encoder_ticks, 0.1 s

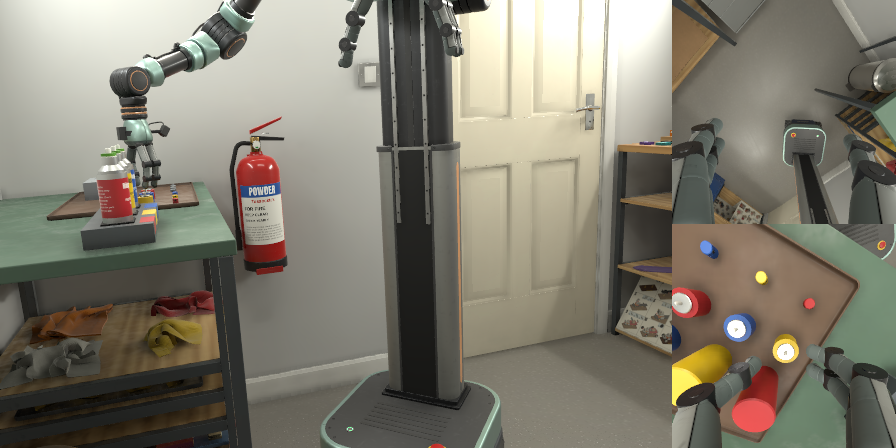R joints -13 50 81 52 -71 -82, 339 -546 928, 0 0 -100, 27 96 0, 48, tips 0 -33 145, 12 32 146, -12 32 147. L joints 39 -1 76 0 -115 90, 596 232 1135, 0 0 -100, 0 -100 0, 126, tips 0 75 145, 12 -74 147, -12 -74 147. Torso joints 945. Base. Camera 1282 506 1058, -86 -48 -20, -47 88 -6
1895,2614,2966,2635,1245,1115,48,0,-33,145,12,32,146,-12,32,147,2491,2042,2913,2042,739,3073,126,0,75,145,12,-74,147,-12,-74,147,945,0,0,2048

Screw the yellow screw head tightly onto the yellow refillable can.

1920,2579,2924,2606,1252,1086,49,0,-34,145,12,32,146,-12,33,146,2492,2042,2912,2043,740,3073,126,0,75,145,12,-74,147,-12,-74,147,945,0,0,2048
